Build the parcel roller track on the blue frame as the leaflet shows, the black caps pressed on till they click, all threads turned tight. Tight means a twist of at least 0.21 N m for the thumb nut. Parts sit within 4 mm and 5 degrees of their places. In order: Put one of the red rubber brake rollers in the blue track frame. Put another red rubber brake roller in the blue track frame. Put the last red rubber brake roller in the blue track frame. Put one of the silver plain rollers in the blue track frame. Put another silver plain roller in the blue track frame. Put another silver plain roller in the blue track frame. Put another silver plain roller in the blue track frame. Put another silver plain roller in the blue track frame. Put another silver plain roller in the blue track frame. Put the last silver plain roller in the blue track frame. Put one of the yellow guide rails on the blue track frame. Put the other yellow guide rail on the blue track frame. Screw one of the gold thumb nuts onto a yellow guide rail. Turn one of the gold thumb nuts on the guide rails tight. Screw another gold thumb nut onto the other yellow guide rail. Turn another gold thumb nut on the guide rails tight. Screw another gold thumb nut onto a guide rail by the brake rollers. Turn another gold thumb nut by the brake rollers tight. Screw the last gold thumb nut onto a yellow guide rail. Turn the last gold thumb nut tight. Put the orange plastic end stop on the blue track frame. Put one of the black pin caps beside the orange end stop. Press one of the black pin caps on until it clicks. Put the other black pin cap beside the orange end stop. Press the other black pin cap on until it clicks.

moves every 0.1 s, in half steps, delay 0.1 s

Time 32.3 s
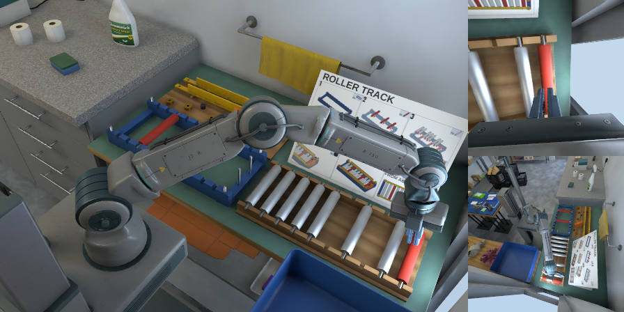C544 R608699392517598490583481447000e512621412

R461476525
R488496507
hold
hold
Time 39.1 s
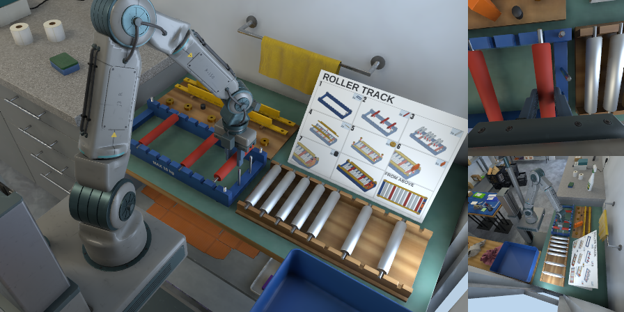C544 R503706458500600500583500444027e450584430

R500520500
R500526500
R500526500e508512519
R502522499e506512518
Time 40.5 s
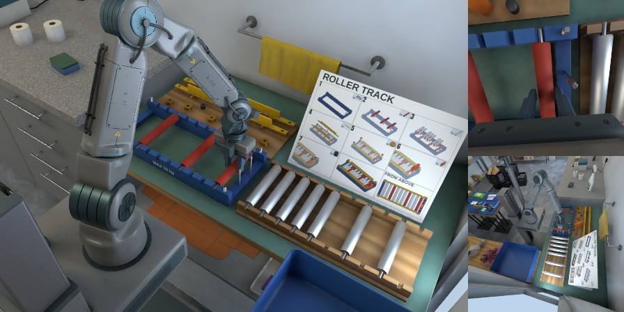C544 R503712458500600501583500444033e452586434

R520458487500498500503
R548468470
R571484455498498501500
R582500446498498501500
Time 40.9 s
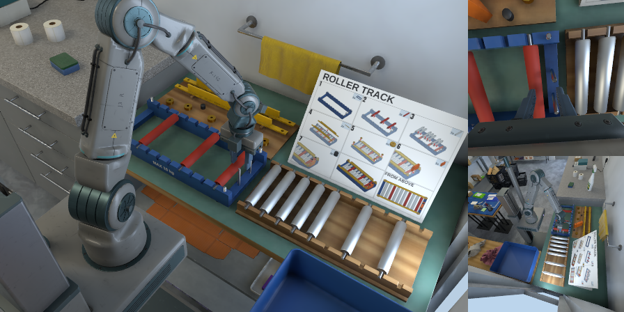C544 R510706454500600501583500445036e452584430

R578506450500498500500
R555512463
R532516480
R512512493
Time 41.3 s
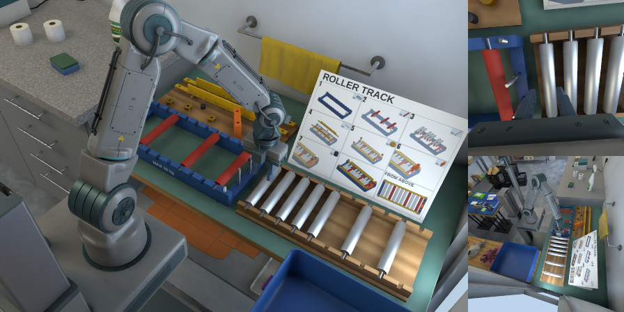C544 R524708445500600501584501446036e463588430

hold
hold
hold
R500510500500498500500
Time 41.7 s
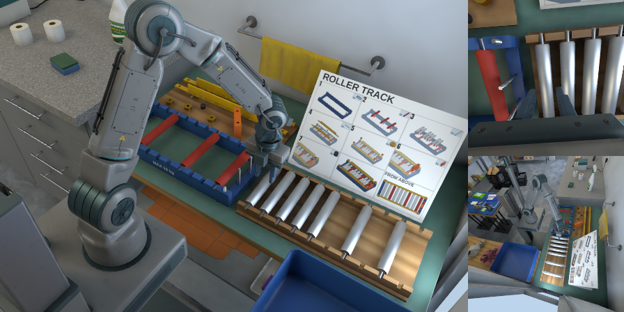C544 R524708444500600501584500446036e464588430

R500522500
R500536500
R500542500e520520522
R500538500
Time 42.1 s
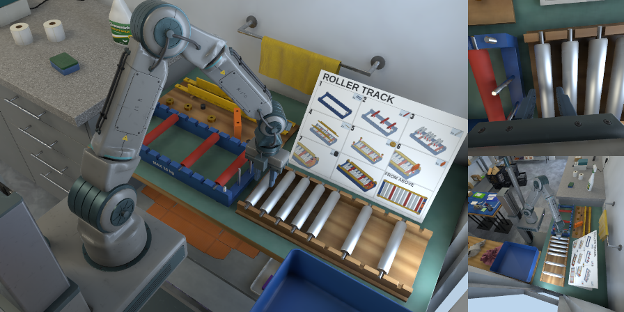C544 R524715444500600501585500447036e467591433

R500526500
hold
hold
hold
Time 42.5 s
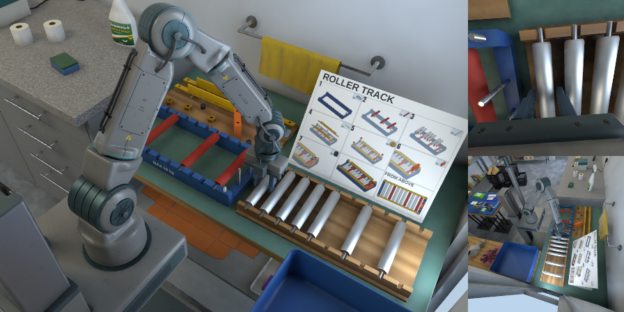C544 R524718444500600501585500447036e469592435

R500500500500500500464
hold
hold
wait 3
R500490500
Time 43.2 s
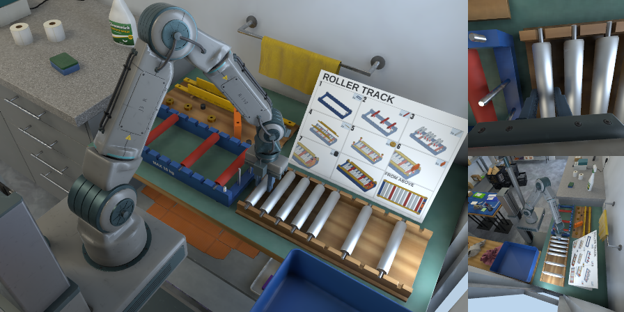C544 R525718444500600501585500447027e469592435

R500476500
R498456501
R494440505
R476424518
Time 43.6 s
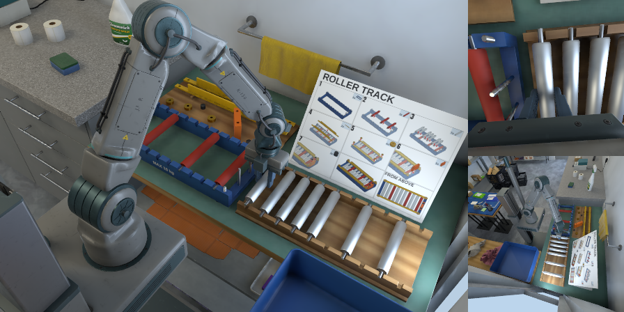C544 R524710445500600501585500447027e464589432

R456418529
R435430543
R421450554
R411468559498502501500
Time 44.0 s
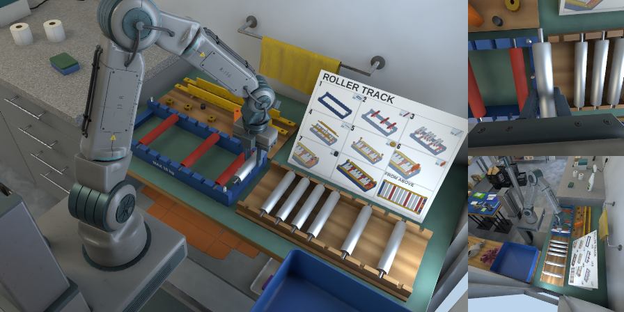C544 R512696453500600501584500447027e450581424

R407480562
R407490562
R408498564
R408498564
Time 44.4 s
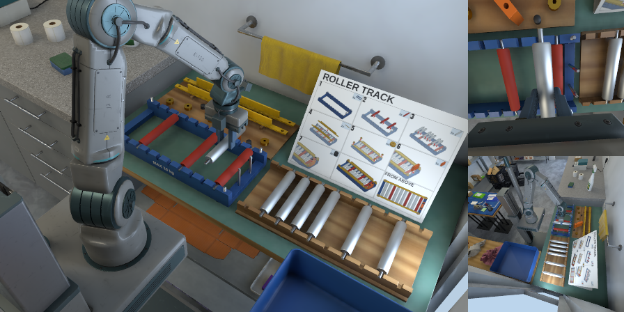C544 R492694466500600500584500446027e441579422

R405500564e462500507
R405500564
R407500562
R408498564
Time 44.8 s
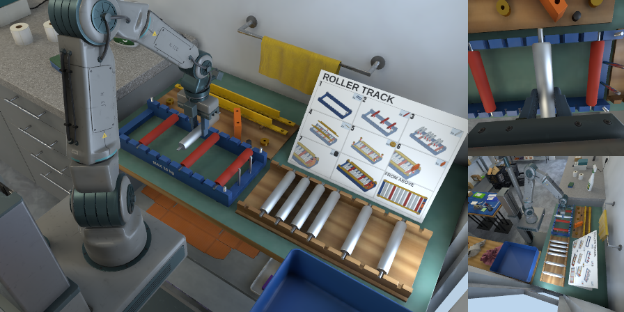C544 R472694479500600500584500446027e434579423

R408498564502502499500
R405500564
R407500562
R408504561
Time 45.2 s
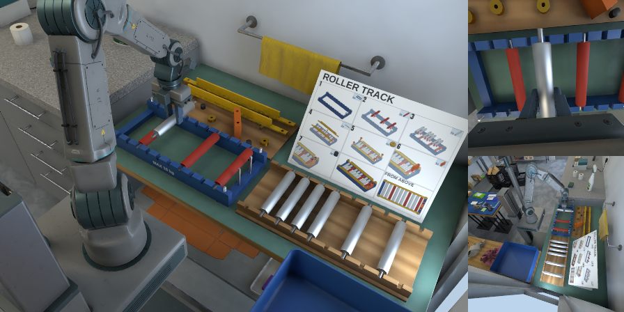C544 R452694491501600500583499445027e427581427

R408506564501500502500e460520536
R408514564e456524542
R410524560e457528546
R425540551e463532547
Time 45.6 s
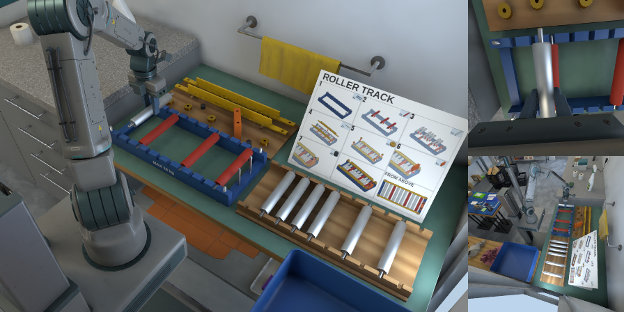C544 R433697504501600500583500445027e418585436

R442548540
R466544524
R485532509
R498518501
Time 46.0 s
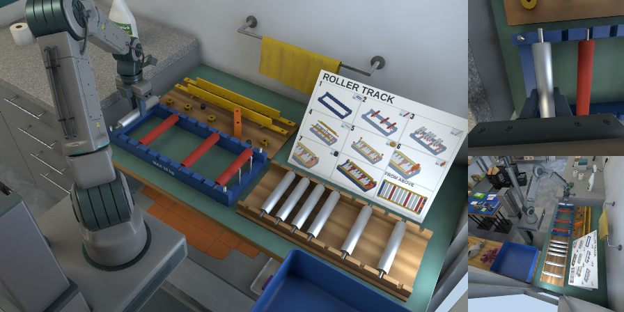C544 R425705510501600500584500445027e413590442

hold
hold
hold
R500510500
R500520500498502501500
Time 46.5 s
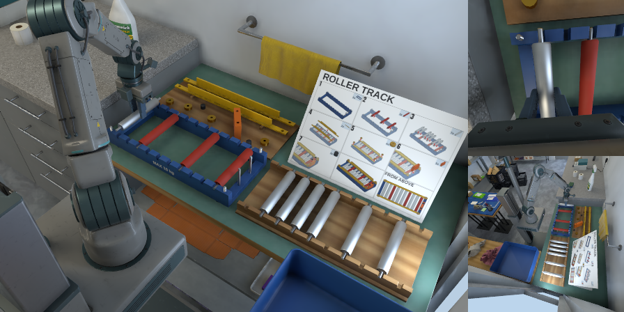C544 R425707510500600501584500445027e413592444

R500526500
R500524500500500500500
R502522499
R500518500500500500510
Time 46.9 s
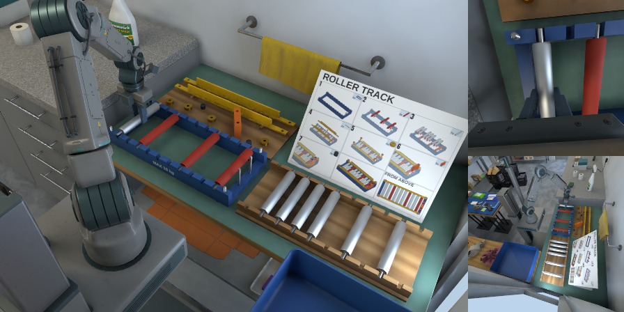C544 R425713510500600500583500445027e413594447

R500510500500500500506
hold
hold
hold
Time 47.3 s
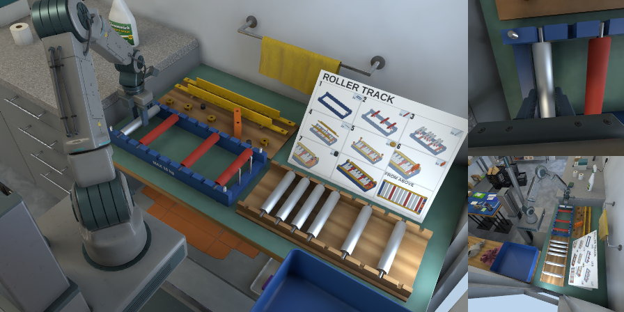C544 R425714510500600500583500445033e413595448

hold
R500498500
R500488500
R502478499
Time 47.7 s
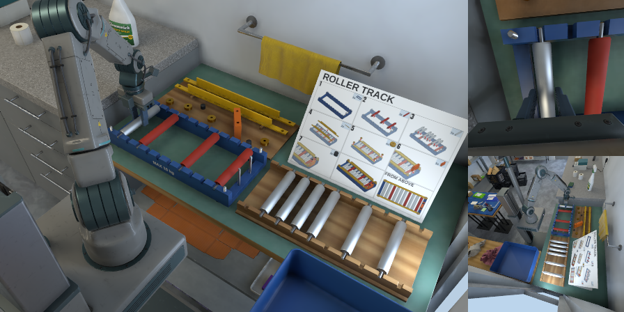C544 R425713510500600500583500445033e413594447

R509464493
R522454486500500500503
R548456468
R573466451
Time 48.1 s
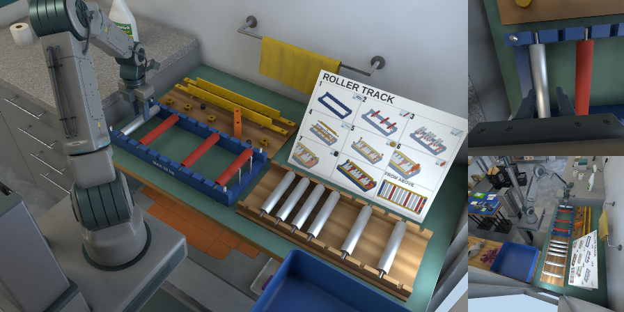C544 R429705507500600500583500445036e416589441

R589478438
R593486438
R595492436
R595496436e535484473
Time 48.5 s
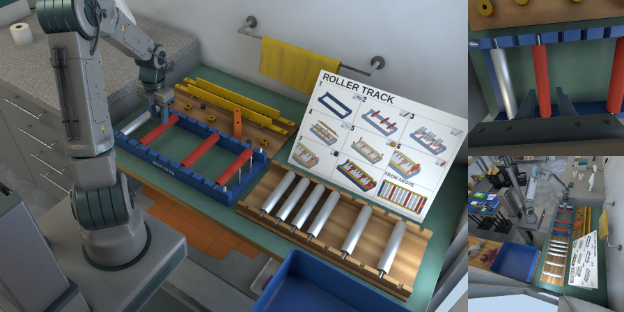C544 R449702494500600500583500445036e425584434

R594498435500498500500e533488477
R594500435
R595500436
R595500436
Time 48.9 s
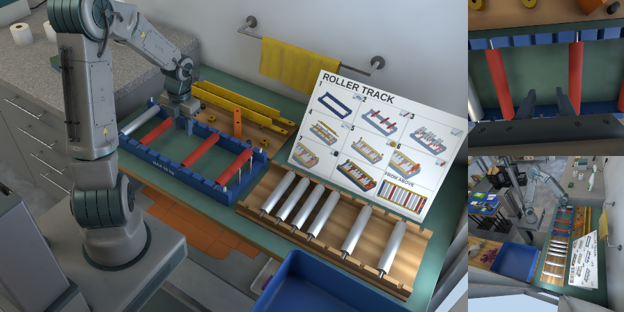C544 R468702481500600501584501445036e433581429

R594500435
R595500436
R595500436
R593500438
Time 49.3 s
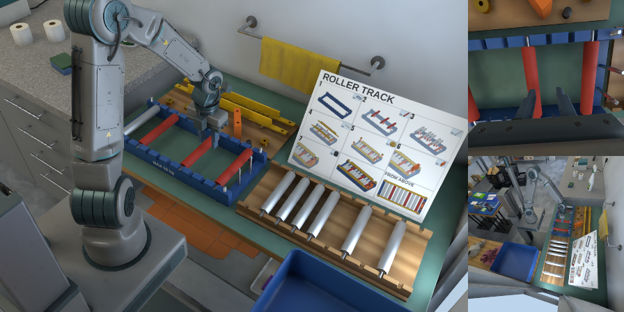C544 R488702468500600501584501445036e442581427

R592500436
R595500436499498498500
R595500436
R595502436e546514507
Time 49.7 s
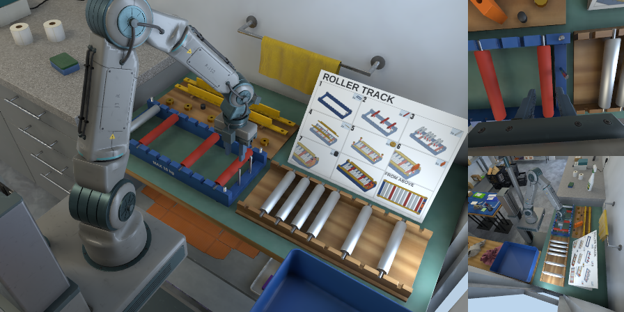C544 R506702457500600501584500446036e449582426

R595506436
R593510438
R584516442
R572524449
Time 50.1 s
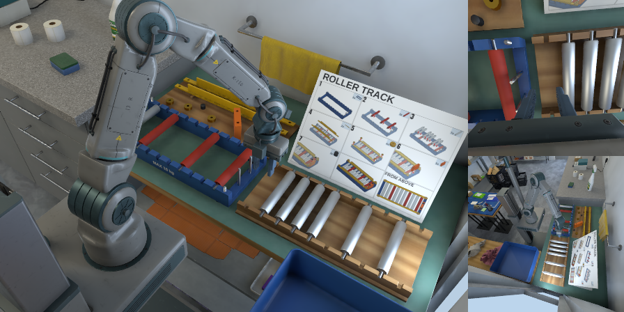C544 R525703444500600500584500446036e460585428

R547526466
R525524483
R509514495
hold
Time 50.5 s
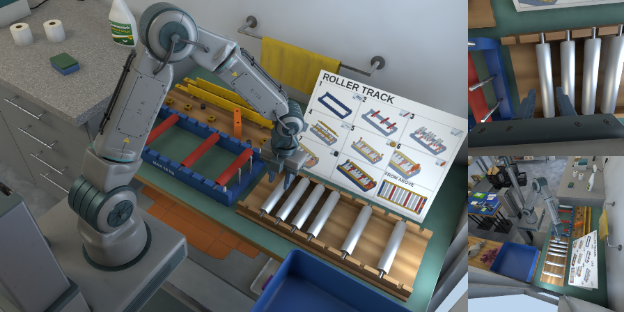C544 R534708438500600500584500446036e470590429

hold
hold
R500510500
R500522500
R500536500
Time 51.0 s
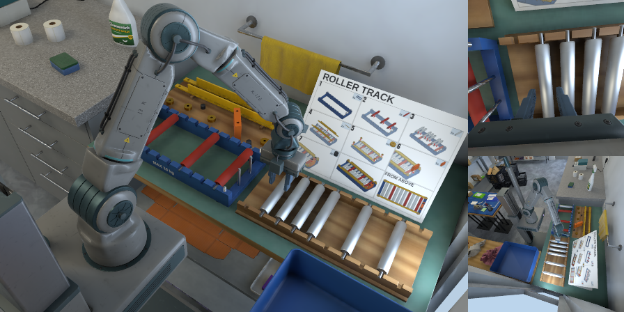C544 R534710438500600500584500446036e472591430

R500542500
R500538500
R500524500
R499512498
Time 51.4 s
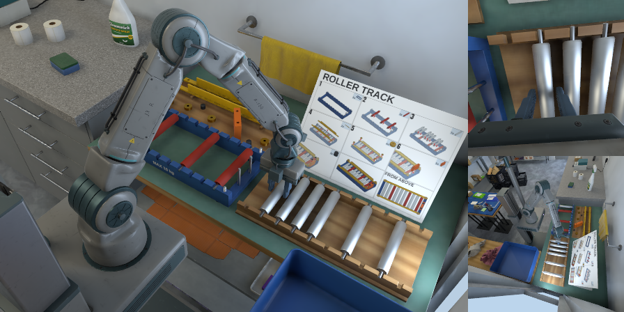C544 R535718438500600500584500446036e476594432

hold
R500500500
R498498501500500500464
hold
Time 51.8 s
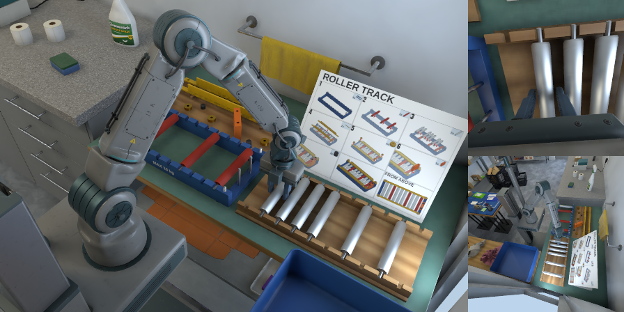C544 R534718438500600500584500446029e476594432

R500500500
hold
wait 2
R500490500
R500476500
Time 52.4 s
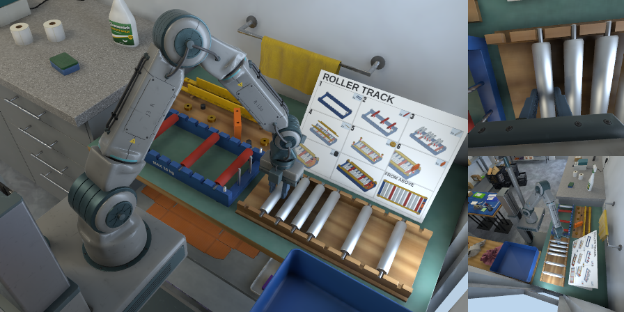C544 R534718438500600500584500446027e476594432

R498456501e474482495
R492442506
R472428519
R452424532
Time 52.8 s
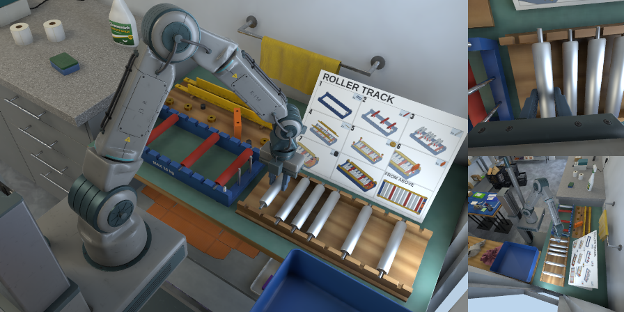C544 R532707440500600500584500446027e468589429

R430438547
R419456555
R411474559
R408484561
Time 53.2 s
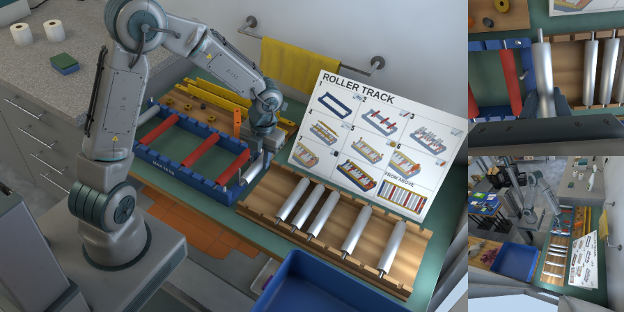C544 R516696450501600500584500446027e453582424

R407492562
R408496564501502502500
R407498562
R407500562
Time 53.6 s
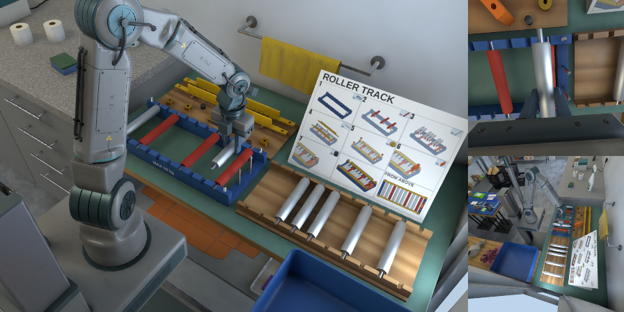C544 R499696461500600501584500445027e446579422

R407500562
R409500563e462500509
R409498563
R407498562
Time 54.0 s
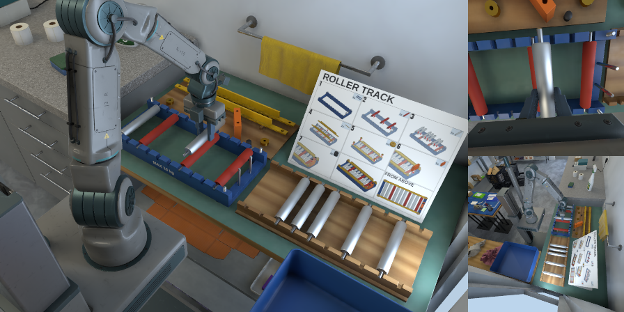C544 R477696476500600500584500445027e436579423

R407500562
R407500562500502500500
R408502564
R408506561
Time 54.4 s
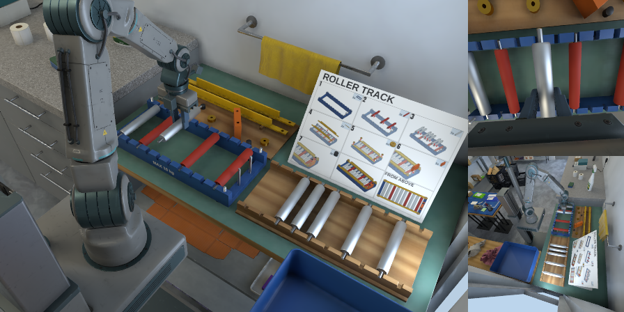C544 R457696488501600500583500444027e429580427

R409512563
R411518562
R421530554
R436540542
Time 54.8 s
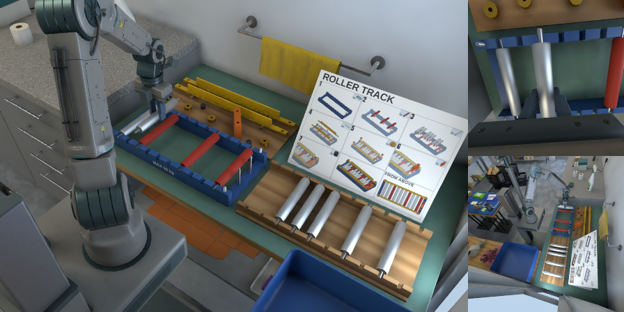C544 R439700501501600500583499444027e422585435

R461540525
R484530512e484518525
R497516502
hold
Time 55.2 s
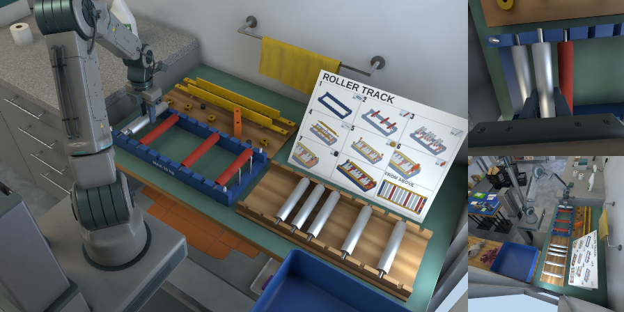C544 R433707504500600500583500444027e418589441

hold
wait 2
R500498500
R500504500
R500514500
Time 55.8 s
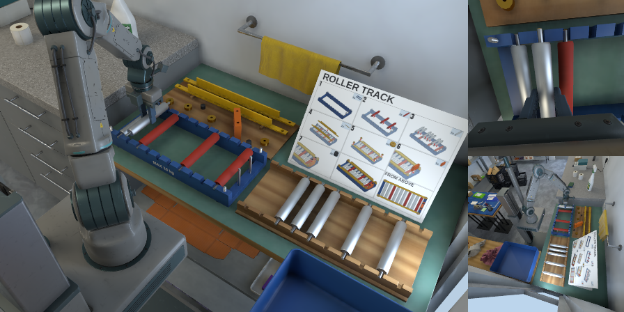C544 R433707504500600500583500444027e418589441

R500524500498502501500
R500526500
R500524500
R500520500
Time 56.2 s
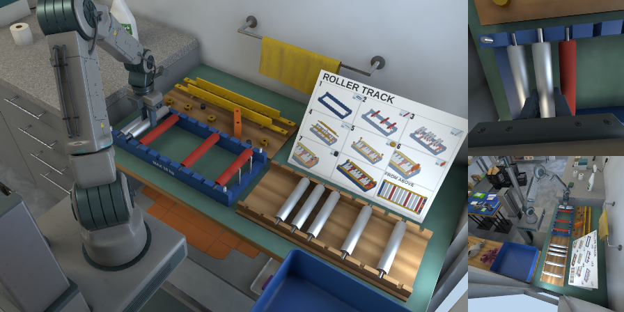C544 R433711504500600500583500444027e418591444

R500514500500500500510
R500508500500500500506
hold
R502500499
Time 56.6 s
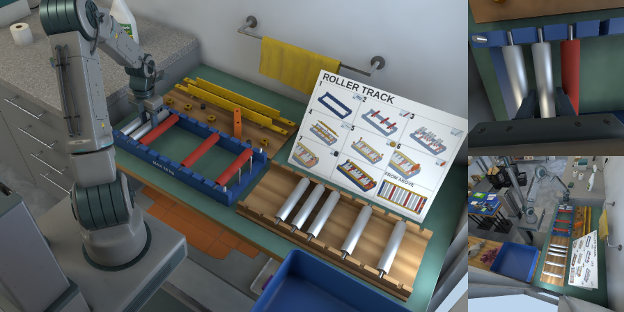C544 R433714504500600500583500444033e418592446

hold
hold
hold
hold
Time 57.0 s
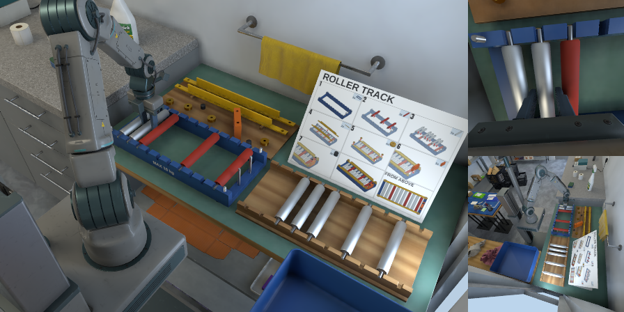C544 R433714504500600500583500444033e418592446

R500488500
R502476499
R506462495
R516456488500500500503
